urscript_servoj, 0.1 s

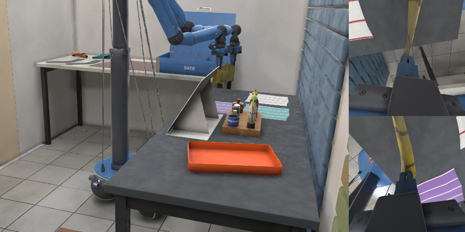R joints -27 22 81 0 -103 -27, 515 7 188, 0 0 -100, 81 -59 0, 2. L joints -6 33 63 0 -96 -120, 624 157 188, 0 0 -100, -81 59 0, 2. Torso joints 835. Base. Camera 261 -2370 568, -1 96 -29, 100 2 4
servoj([-0.4748, 0.3835, 1.4148, -0.0029, -1.7952, -0.4709]) # right
rq_move(249) # right
servoj([-0.1050, 0.5730, 1.1074, 0.0050, -1.6831, -2.0917]) # left
rq_move(248) # left
set_torso([0.835])
set_base([0.000, 0.000, 0.0000])

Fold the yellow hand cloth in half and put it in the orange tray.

servoj([-0.5035, 0.4138, 1.3917, 0.0018, -1.8105, -0.3540]) # right
rq_move(253) # right
servoj([-0.0889, 0.6119, 1.0637, 0.0046, -1.6792, -2.1864]) # left
rq_move(253) # left
set_base([0.000, 0.000, 0.0001])
